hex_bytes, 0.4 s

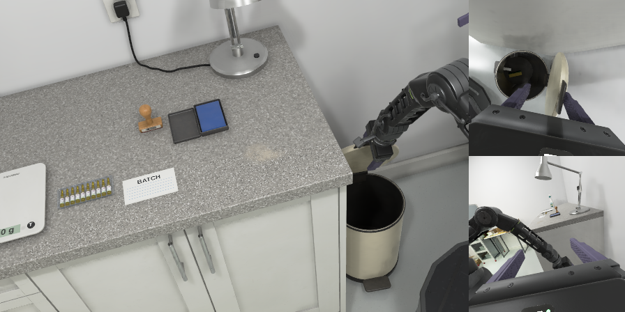R 488 893 1154, -92 18 -34, -34 7 94, 110. L 228 1298 1135, -16 91 38, -8 -40 91, 78. Camera 1876, -11 73 67, 99 15 0

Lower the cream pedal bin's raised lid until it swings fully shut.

80080080080080080000081B52E6A0801808806000
